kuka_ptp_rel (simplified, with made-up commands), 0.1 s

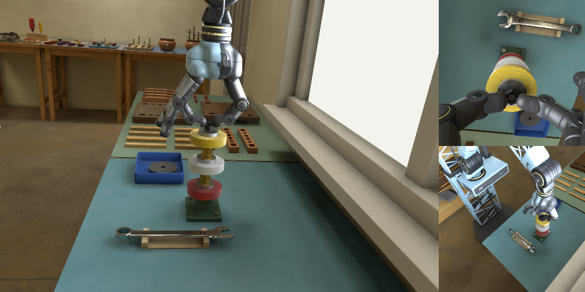R joints -5 24 -7 102 4 54 172, 700 0 213, -1 0 -100, -100 -8 1, 12, tips 0 -18 157, 30 95 176, 0 17 160, -30 101 174. Torso joints 471. Camera 617 -749 441, 14 93 -34, 99 -12 8

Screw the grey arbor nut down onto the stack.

PTP_REL {A1 0.03, A2 -0.04, A3 0.06, A4 0.10, A5 -0.01, A6 -0.09, A7 -0.21}
GRIP(0.0)
